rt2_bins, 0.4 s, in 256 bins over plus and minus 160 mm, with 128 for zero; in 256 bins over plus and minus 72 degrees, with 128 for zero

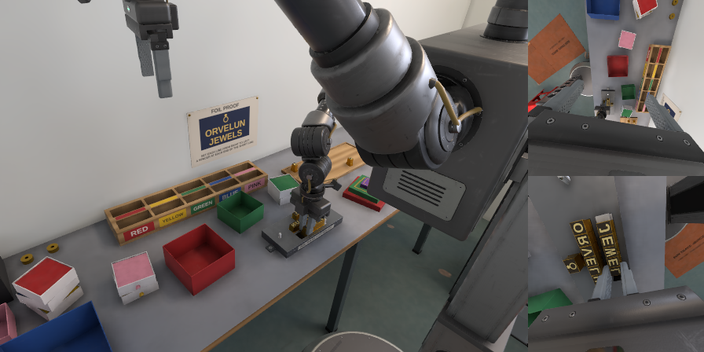R 332 48 44, 0 0 -100, -100 7 0, 17. L 446 402 527, 0 0 -100, 96 -27 0, 110. Base. Camera -70 665 703, 57 -60 -55, -70 -71 4

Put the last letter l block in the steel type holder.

0 128 128 128 128 128 128 192 128 128 128 128 128 128 0 128 128 128
